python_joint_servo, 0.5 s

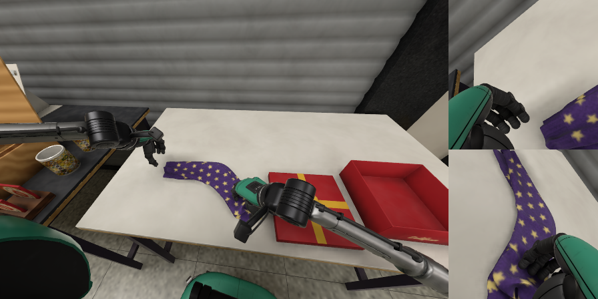R joints 46 36 -67 131 31 -75 33, 351 30 837, 1 0 -100, 67 74 1, 54, tips 15 12 125, 21 81 125, 4 81 125, -12 82 121, -28 84 109. L joints 17 108 -26 133 55 -48 71, 424 351 902, -1 0 -100, -97 -22 1, 44, tips 15 -17 124, 21 -76 125, 4 -76 125, -13 -77 122, -28 -78 110. Torso joints 229. Base. Head 15 37. Camera 144 22 1283, 68 21 -71, 26 -97 -4
right.servo_j([0.810, 0.625, -1.166, 2.288, 0.544, -1.306, 0.574])
right.gripper.move(0.054)
right.move_thumb(0.015, 0.012, 0.125)
right.move_index(0.021, 0.081, 0.125)
right.move_middle(0.004, 0.081, 0.125)
right.move_ring(-0.012, 0.082, 0.121)
right.move_little(-0.028, 0.084, 0.109)
left.servo_j([0.304, 1.881, -0.446, 2.328, 0.956, -0.844, 1.245])
left.gripper.move(0.044)
left.move_thumb(0.015, -0.017, 0.124)
left.move_index(0.021, -0.076, 0.125)
left.move_middle(0.004, -0.076, 0.125)
left.move_ring(-0.013, -0.077, 0.122)
left.move_little(-0.028, -0.078, 0.110)
torso.move(0.229)
base.move(0.000, 0.000, 0.000)
head.move(0.261, 0.646)

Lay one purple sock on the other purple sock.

right.servo_j([0.815, 0.608, -1.170, 2.268, 0.550, -1.313, 0.570])
right.gripper.move(0.043)
right.move_thumb(0.015, 0.017, 0.125)
right.move_index(0.021, 0.076, 0.125)
right.move_middle(0.004, 0.076, 0.125)
right.move_ring(-0.012, 0.076, 0.121)
right.move_little(-0.028, 0.077, 0.109)
left.servo_j([0.331, 1.945, -0.503, 2.312, 1.013, -0.696, 1.125])
left.move_thumb(0.015, -0.018, 0.124)
left.move_ring(-0.013, -0.076, 0.122)
left.move_little(-0.028, -0.078, 0.109)
